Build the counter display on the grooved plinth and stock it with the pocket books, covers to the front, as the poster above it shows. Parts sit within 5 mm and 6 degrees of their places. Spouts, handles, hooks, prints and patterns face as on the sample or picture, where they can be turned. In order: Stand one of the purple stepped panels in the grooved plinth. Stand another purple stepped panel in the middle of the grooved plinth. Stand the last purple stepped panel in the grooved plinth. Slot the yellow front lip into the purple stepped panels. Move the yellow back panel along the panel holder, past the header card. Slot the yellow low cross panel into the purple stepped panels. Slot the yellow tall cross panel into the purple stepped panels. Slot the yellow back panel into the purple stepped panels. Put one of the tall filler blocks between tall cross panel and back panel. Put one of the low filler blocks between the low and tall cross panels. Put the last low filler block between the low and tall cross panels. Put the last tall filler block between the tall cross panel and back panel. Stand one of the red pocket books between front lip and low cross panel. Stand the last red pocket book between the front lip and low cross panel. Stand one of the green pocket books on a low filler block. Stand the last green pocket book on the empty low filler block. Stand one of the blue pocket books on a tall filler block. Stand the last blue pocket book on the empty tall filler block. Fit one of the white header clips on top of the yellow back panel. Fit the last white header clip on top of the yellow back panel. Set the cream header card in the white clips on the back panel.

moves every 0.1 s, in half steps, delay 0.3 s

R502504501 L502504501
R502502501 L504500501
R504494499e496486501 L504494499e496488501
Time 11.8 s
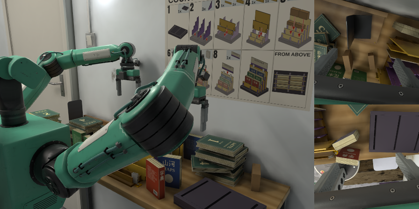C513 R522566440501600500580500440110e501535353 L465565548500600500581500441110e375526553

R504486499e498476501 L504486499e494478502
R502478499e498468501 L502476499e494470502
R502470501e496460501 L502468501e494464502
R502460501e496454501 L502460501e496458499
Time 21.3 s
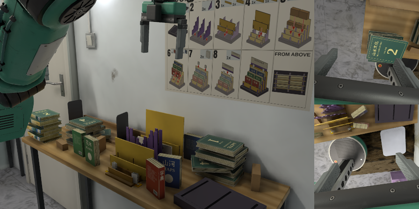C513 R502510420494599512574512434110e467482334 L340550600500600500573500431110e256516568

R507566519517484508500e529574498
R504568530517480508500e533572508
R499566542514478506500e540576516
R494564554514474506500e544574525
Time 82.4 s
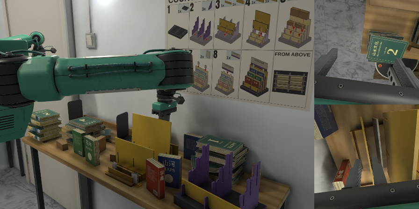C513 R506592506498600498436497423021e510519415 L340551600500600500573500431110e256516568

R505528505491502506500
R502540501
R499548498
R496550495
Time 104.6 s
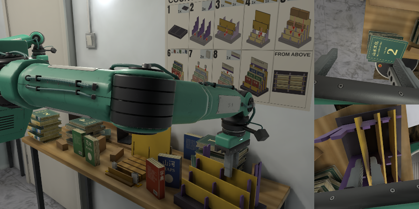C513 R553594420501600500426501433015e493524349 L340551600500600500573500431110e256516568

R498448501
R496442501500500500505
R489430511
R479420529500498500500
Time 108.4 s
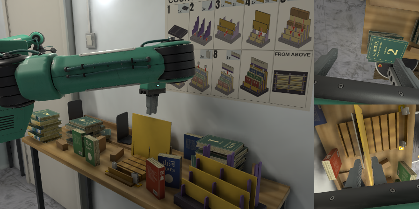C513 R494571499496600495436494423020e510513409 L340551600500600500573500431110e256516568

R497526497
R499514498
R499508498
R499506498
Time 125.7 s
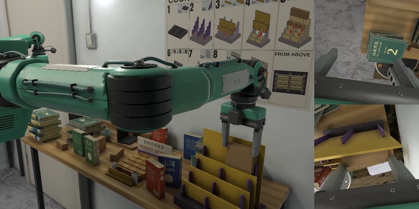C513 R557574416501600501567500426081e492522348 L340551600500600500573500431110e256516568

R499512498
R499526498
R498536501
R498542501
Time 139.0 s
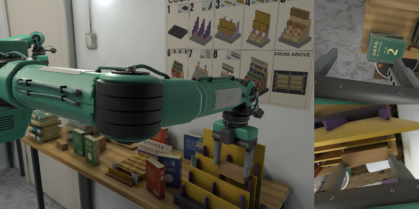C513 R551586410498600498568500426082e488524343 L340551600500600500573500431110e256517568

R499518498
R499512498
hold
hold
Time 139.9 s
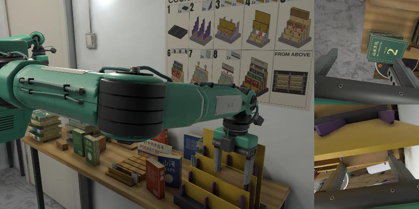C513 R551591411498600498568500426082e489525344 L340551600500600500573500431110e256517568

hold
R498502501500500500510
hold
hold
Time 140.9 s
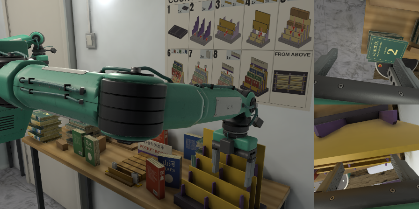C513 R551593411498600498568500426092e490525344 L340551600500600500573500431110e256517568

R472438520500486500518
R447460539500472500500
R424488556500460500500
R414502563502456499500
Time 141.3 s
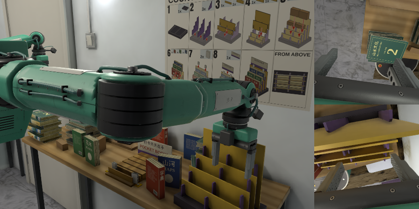C513 R550585412498600498569500427092e489524343 L340551600500600500573500431110e256517568

R414506565502456501500
R414506563501454502500
R414506563501454502500
R412506564502456501500
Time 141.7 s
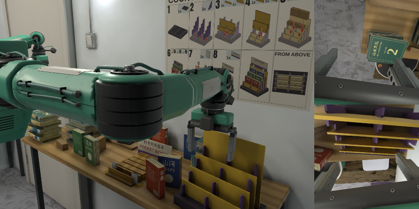C513 R536580423500600498586499448110e489524343 L340551600500600500573500431110e256517568

R412506564502456501500e524492535 Le502500499
R414506563501456502500
R416504564502454499500
R414506563502454501500
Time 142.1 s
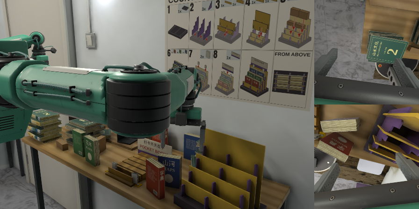C513 R516581437500600498598499481110e492524348 L340551600500600500573500431110e256517568

R413506561501456502500
R413506561501456502500
R414506563502456501500e533494582
R415506562502456501500e531492591
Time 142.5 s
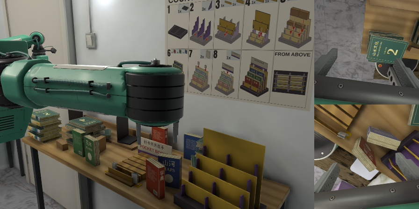C513 R497582451501600498599499516110e499523359 L340551600500600500573500431110e256517568

R415504562502454501500e526494603
R414506563501456502500e524498610
R414504563500456500500e519498615
R413504561502454501500e508498620
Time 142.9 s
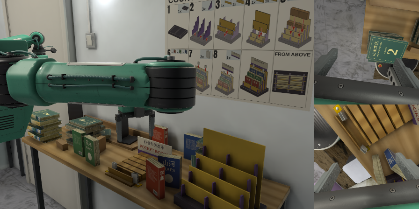C513 R478583466501600499587499549110e507522377 L340551600500600500573500431110e256516568

R413506561502454501500e502502620
R415506561502456501500e495502618
R415506562502456501500e485502620
R415506562501456502500e478502618
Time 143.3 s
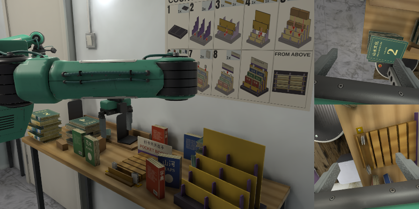C513 R459584480502600499565500576110e511522403 L340551600500600500573500431110e256516568

R414506563501456502500
R415504562502456501500
R415504561502456501500
R415506561502456501500
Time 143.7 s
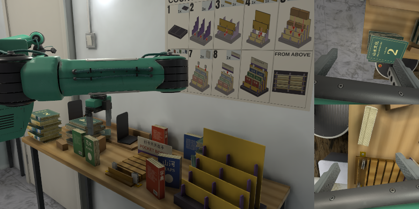C513 R440585494501600499535500594110e508523431 L340551600500600500573500431110e256517568

R415506562502456501500e442500599
R415506562502456501500e437498594
R415506561502454501500
R415506561501454502500
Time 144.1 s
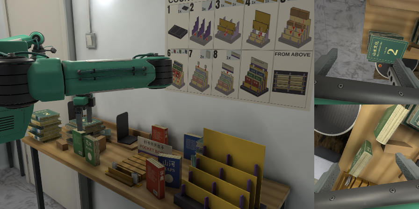C513 R418586510501600500497500600110e494524461 L340551600500600500573500431110e256517568

R415508562501456502500
R417520560502458501500
R424534556502460501500e423514560
R437560544502466501500
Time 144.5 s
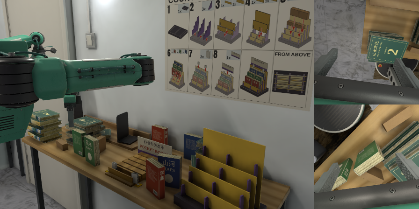C513 R402587522500600499466501594110e482525476 L340551600500600500573500431110e256517568

R453580532502476501500
R474582518502486499500
R489572507502494499500
R498542501
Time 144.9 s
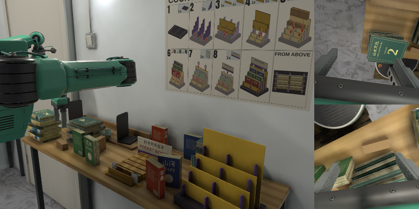C513 R383597536500600499438501578110e463533491 L340551600500600500573500431110e256517568

R501514498
hold
hold
hold
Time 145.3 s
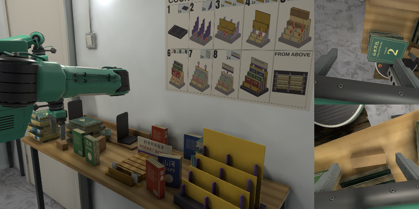C513 R381609538500600499434501575110e460538492 L340551600500600500573500431110e256517568

hold
hold
R501502498
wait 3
R507504502507500494485
R513508509511500489500
R518512514516500481500
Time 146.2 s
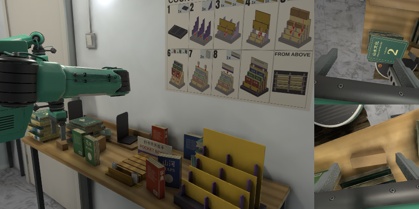C513 R381609538500600500434500575110e460538491 L340551600500600500573500431110e256517568

R521516515519500478500
R518526514516500481500
R513532509509500489500
R505528503505500495500
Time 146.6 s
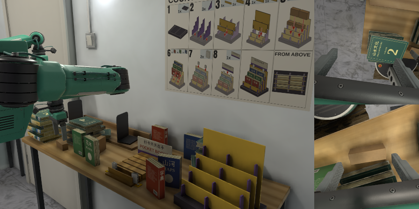C513 R384611541511599509434500575095e458535493 L340551600500600500573500431110e256517568

R502518499e493498504
R499510498e495494504
R499506496
hold
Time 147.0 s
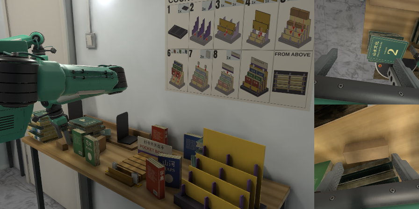C513 R386617543518597516434500575095e456536494 L340551600500600500573500431110e256517568

R501502498
R501502498502500499482
R499502498
hold
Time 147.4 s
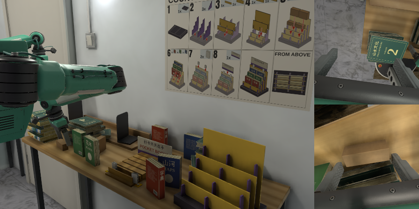C513 R386618543518597516434500575095e456536494 L340551600500600500573500431110e256517568

hold
R499500498500500500494
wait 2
R501484498
R501466498
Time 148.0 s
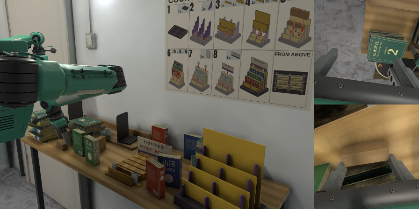C513 R386618543518597516434500575081e455536494 L340551600500600500573500431110e256517568

R501458498
R499458498
R499456498
R500456500
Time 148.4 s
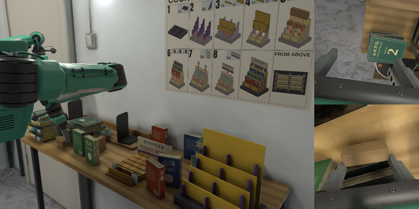C513 R386613543518597516434500575081e456534494 L340551600500600500573500431110e256517568

R501456498
R499456498
R499456498
R499456498
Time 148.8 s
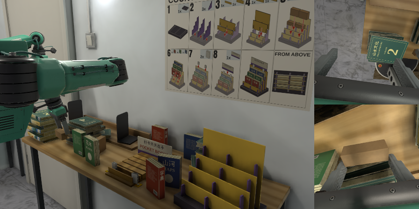C513 R386602543519597516434500575081e458527494 L340551600500600500573500431110e256517568

R501456498
R501456498
R502456499
R503456497
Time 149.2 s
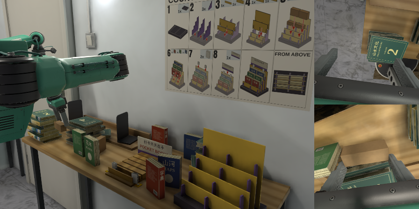C513 R386593543519597516434500575081e459523493 L340551600500600500573500431110e256517568

R513446488
R527442476e533458476
R552460457500498500500
R574486438
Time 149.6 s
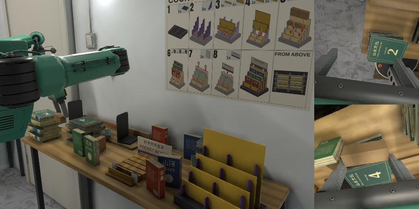C513 R387582542519597516434500575081e460518493 L340551601500600500573500431110e256517568

R585498431
R587500431
R585502431
R584502429
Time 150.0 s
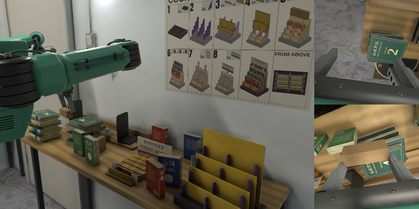C513 R400575532518597517434500575081e471512484 L340551600500600500573500431110e256517568

R584502429e570494408
R585500431e564490402
R585500431500500500500e562498392
R585500431e556502385
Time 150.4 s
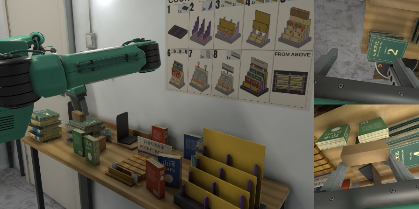C513 R419575517518597517434500575081e489512467 L340551600500600500573500431110e256517568

R585500433e546500382
R583502434e540498375
R583500432
R585500431
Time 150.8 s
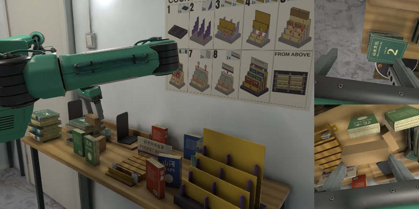C513 R438575502518597517433499575081e503512443 L340551600500600500573500431110e256517568

R585502433
R583500434
R583500432
R585500431501498498500
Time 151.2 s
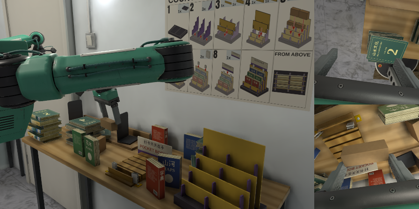C513 R458574488518597516434500575081e510513414 L340551600500600500573500431110e256517568

R585500433e472510373
R583500434e465508385
R583500434
R585500433
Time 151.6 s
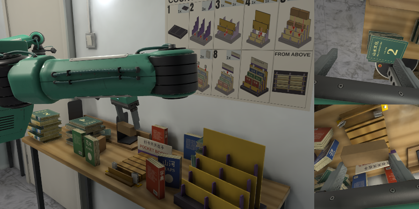C513 R477574473518597517433500574081e508517383 L340551600500600500573500431110e256517568

R585500433
R583500434
R583500434
R583500432
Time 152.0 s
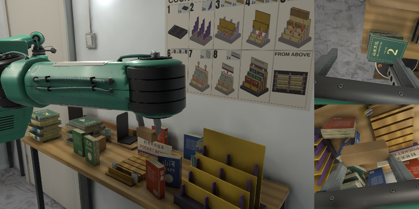C513 R496574458518597516433500574081e499520359 L340551600500600500573500431110e256517568

R585500431501500498500
R583502434
R583502434
R580504437
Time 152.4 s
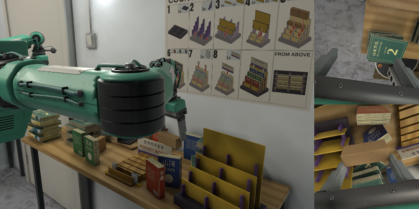C513 R515574444518597516433500574081e489523344 L340551600500600500573500431110e256517568

R558524453
R535542470
R515532486
hold
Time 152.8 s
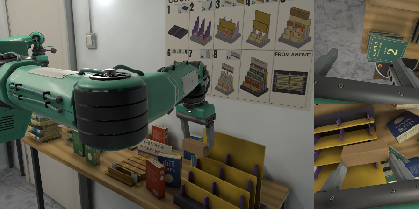C513 R533575430518597517433499574081e483525336 L340551600500600500573500431110e256517568

hold
R498500501
hold
hold
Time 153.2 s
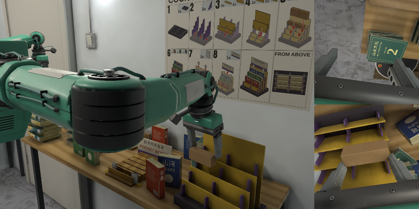C513 R536580427518597517433500574081e482525335 L340551600500600500573500431110e256517568

hold
R498500501
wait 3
R498470501500502500500
R500434500500506500500
R499412498500520500500
R501408498499536502500
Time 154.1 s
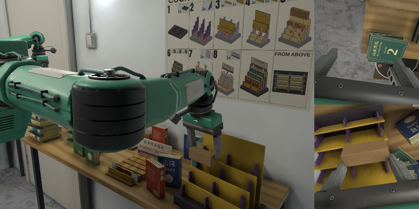C513 R536579427518597516433500574081e482525335 L340551600500600500573500431110e256517568

R501430498497554503500
R501458498497566503500
R501480498499570502500
R501496496499570502500
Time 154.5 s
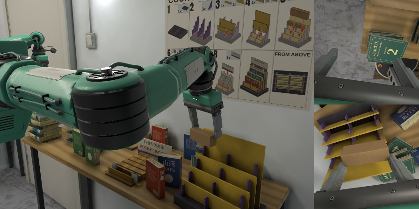C513 R536560427520597512450499587081e485523338 L340551600500600500573500431110e256517568

R499504496499570502500
R499504496499572502500
R499504496499572502500e516488521 Le502500499
R499506496499570502500
